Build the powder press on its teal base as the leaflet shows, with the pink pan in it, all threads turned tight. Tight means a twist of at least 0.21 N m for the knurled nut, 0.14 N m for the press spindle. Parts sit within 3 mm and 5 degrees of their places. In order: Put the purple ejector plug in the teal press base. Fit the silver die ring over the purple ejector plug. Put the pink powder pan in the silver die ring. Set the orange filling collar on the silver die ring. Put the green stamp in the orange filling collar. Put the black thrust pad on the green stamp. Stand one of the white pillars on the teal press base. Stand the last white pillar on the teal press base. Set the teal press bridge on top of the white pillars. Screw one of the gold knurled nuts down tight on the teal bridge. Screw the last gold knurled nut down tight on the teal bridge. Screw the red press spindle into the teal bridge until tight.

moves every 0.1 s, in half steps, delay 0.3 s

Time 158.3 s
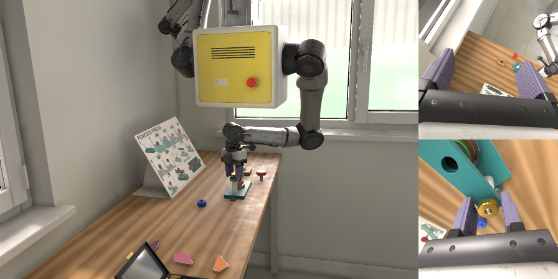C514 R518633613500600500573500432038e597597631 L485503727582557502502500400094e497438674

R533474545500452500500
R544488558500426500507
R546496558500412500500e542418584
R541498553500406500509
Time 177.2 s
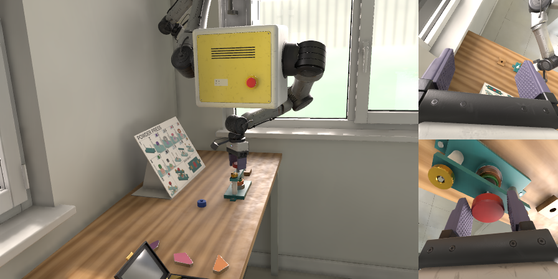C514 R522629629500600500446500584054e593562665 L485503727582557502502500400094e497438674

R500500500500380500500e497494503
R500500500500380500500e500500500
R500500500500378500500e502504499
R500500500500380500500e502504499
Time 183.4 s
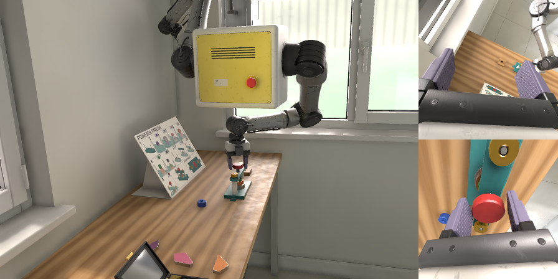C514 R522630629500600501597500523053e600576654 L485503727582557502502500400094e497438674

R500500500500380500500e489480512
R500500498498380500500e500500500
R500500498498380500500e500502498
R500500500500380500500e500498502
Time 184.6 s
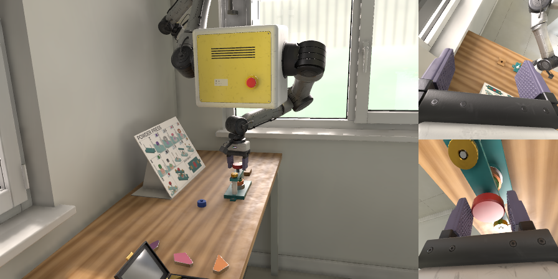C514 R522629629500600500406500535053e593562665 L485503727582557502502500400094e497438674

R500500500500380500500e497494503
R500500500500380500500e500500500
R500500500500380500500e500504498
R500500500500384500500e490486508
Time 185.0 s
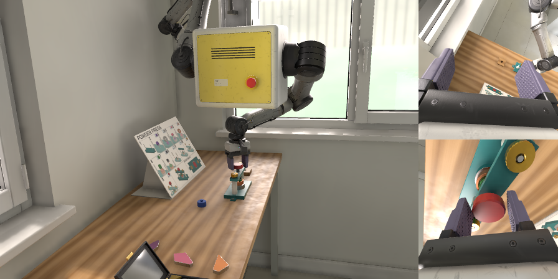C514 R522630629500600500412500452053e593562665 L485503727582557502502500400094e497438674

R500500500500408500500e492488506
R500500502500436500480e495494503
R500500500500466500500
hold
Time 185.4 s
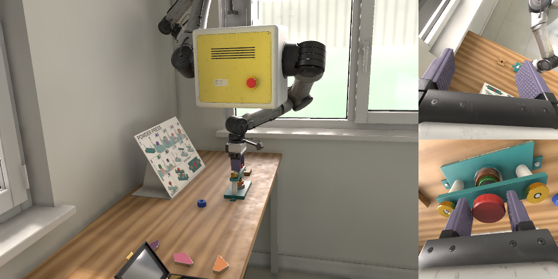C514 R522630629500600500477500403053e592561665 L485503727582557502502500400094e497438674

hold
hold
hold
hold
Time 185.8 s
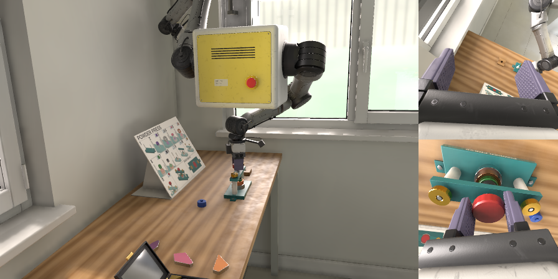C514 R522629629500600500507500400044e591560666 L485503727582557502502500400094e497438674

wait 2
R500500500500548500500
R500500500500596500500e536560461
R500500502500620500500
R500500502500620500500
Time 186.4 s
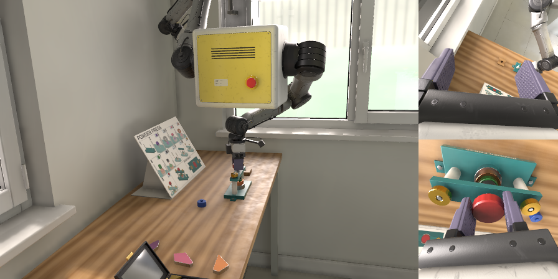C514 R522629629500600500505500400043e591560666 L485503727582557502502500400094e497438674

R500500502500620500500e531572440
R500500502500620500500
R500500502500620502500e523568429
R500500502500620502500
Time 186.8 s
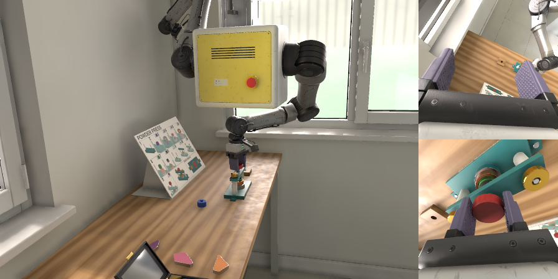C514 R522630629500600500429500429043e598572657 L485503727582557502502500400094e497438674

R500500502500620500500e510548441
R500502502500620500500e505524470
R500502502500620500500e503508488
R500502502500620500500e500502498
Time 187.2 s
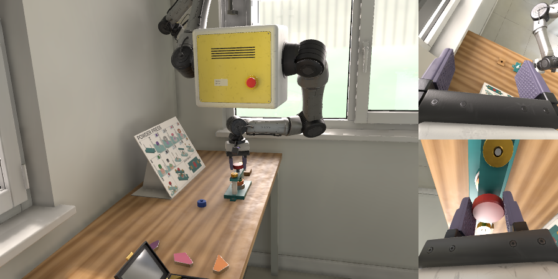C514 R522630629500600500400500507043e603587643 L485503727582557502502500400094e497438674

R500502502502620500500e501504496
R501502502502620500500e502502500
R501502502500620500500e502500500
R501502502500620500500e500500500
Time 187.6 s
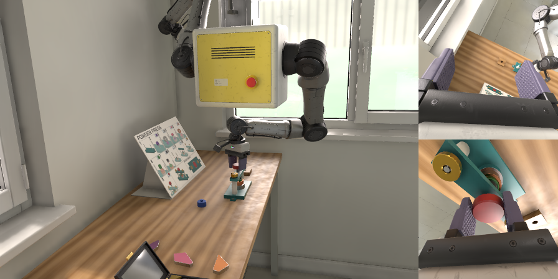C514 R522630629500600500439500580043e603590639 L485503727582557502502500400094e497438674

R502502500502620500500e500498502
R502502500500620498500e500500500
R502502500500620498500e500500498
R502502500500620498500e499502496
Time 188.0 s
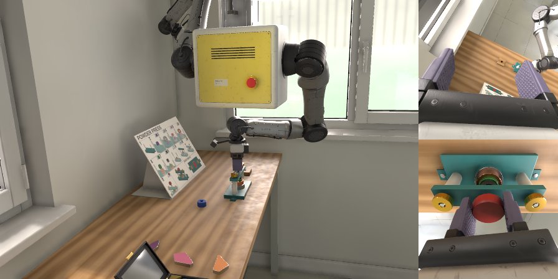C514 R522630629500600500520500598043e603591638 L485503727582557502502500400094e497438674

R500502500500620500500e499502498
R500502500500620498500e500500502
R500502500500620498500e498502500
R500502500500622498500e500500498
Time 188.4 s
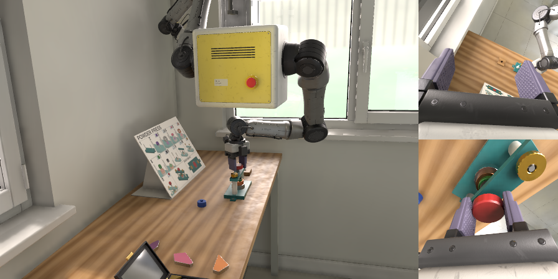C514 R522630629500600500587500549043e603591638 L485503727582557502502500400094e497438674

R500502500500622498500e499504494
R500502500500618500500e500508490
R500500502500596500500
R500500500500566500500e499520471
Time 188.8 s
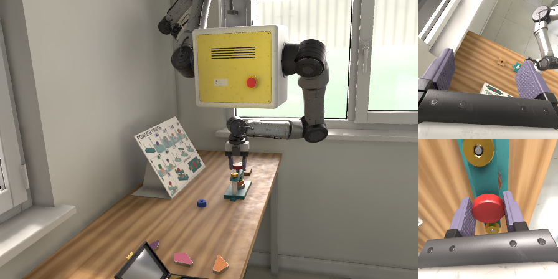C514 R522630629500600500595500468044e603591638 L485503727582557502502500400094e497438674

R498500500500538500500
hold
hold
hold
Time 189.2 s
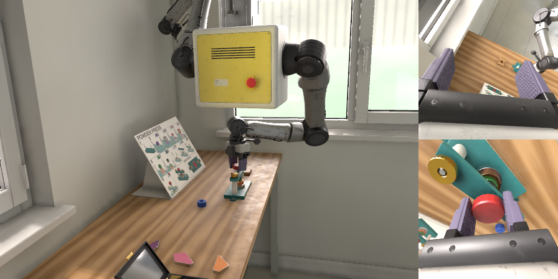C514 R522630629500600500562500421043e604594634 L485503727582557502502500400094e497438674

R500500500500500500511
hold
hold
hold
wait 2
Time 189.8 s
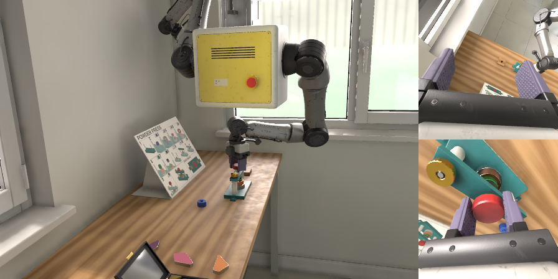C514 R522630629500600500559500419043e603594633 L485503727582557502502500400094e497438674

R498488500501500504500
R498464501502500509500
R493440503506490526507
R485426505515476549500
R476422507522466563514e568472508
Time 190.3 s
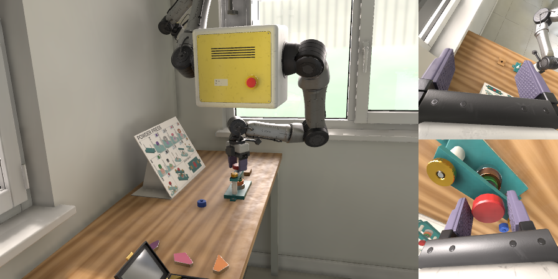C514 R522630629499600500559501419053e604594633 L485503727582557502502500400094e497438674

R466422506528460564500e562472507
R459430509528466556515e544478504
R461448507521478542500
R472470506512488526500
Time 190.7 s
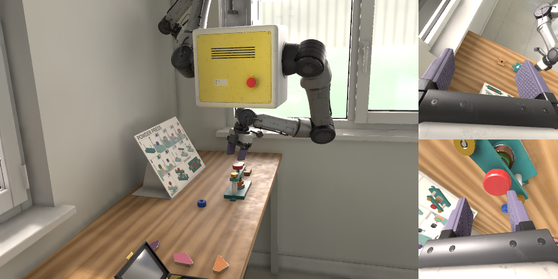C514 R519616630470595507566526429055e612591634 L486503727582557502502500400094e497438674

R485488503
hold
R500500500
hold
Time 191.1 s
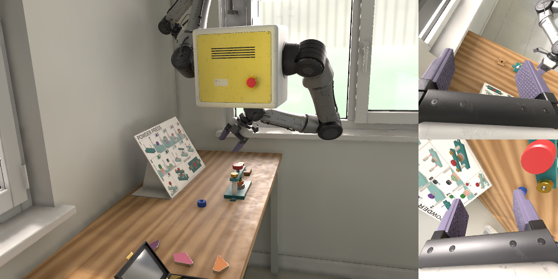C514 R512605631441580513564556448070e618588634 L485503727582557502502500400094e497438674

hold
hold
hold
hold
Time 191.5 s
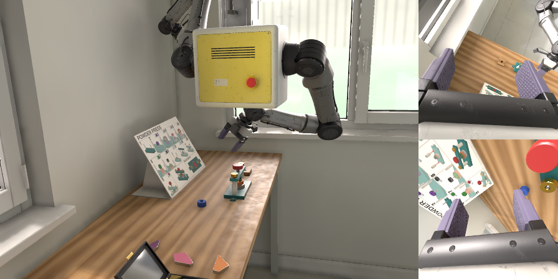C514 R511604632440579513564557448070e618588634 L485503727582557502502500400094e497438674

hold
hold
hold
hold
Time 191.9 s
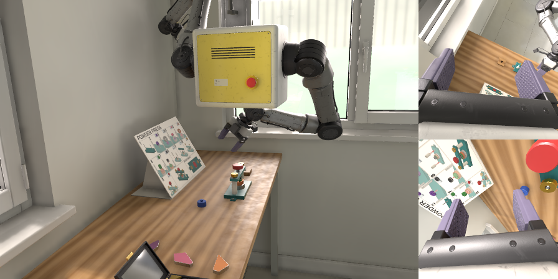C514 R512604632440579513564557448070e618588634 L485503727582557502502500400094e497438674

done
